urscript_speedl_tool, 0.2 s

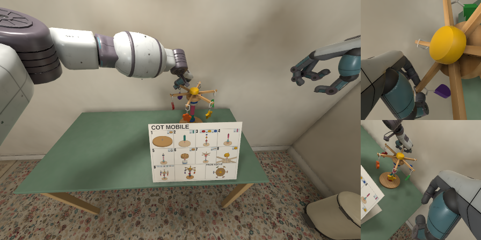R 420 196 360, 0 100 0, -43 0 90, 17, tips 24 32 133, 26 84 135, 9 54 93. L -5 377 719, -39 84 39, -70 0 -71, 8, tips 24 -38 133, 26 -78 135, 9 -54 85. Base. Head -2 43. Camera 641, 0 69 73, 100 0 0

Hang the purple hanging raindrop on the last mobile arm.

speedl(in_tool([0.000, 0.000, 0.000, 0.00, 0.00, 0.00]), a=5) # right
rq_move(219) # right
set_thumb([0.000, 0.000, 0.000]) # right
set_index([0.000, 0.000, 0.000]) # right
set_middle([0.000, 0.000, 0.000]) # right
speedl(in_tool([0.009, 0.001, 0.008, 0.00, 0.00, 0.00]), a=5) # left
rq_move(244) # left
set_thumb([0.000, 0.000, 0.000]) # left
set_index([0.000, 0.000, 0.000]) # left
set_middle([0.000, 0.000, 0.000]) # left
set_base([0.000, 0.000, 0.00])
set_head([0.00, 0.00])
